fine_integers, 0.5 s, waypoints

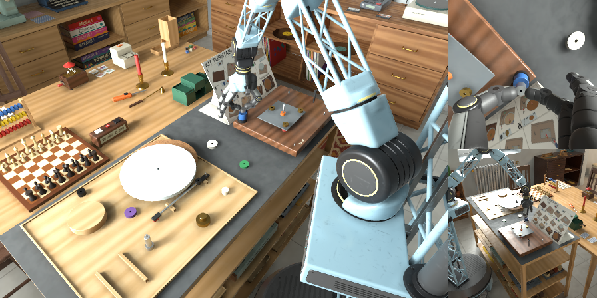R 521 -493 931, 0 -1 -100, 91 42 0, 13, tips 0 -21 158, 30 95 176, 0 15 160, -30 94 176. Base. Camera 223 590 1709, 25 -70 -67, -95 -32 -1
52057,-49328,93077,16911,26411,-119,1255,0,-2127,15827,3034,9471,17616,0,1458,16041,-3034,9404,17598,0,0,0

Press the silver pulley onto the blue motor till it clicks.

52085,-49338,91987,16904,26408,-116,0,0,-1446,15495,3034,9480,17609,0,484,15588,-3034,9414,17590,3,-1,4
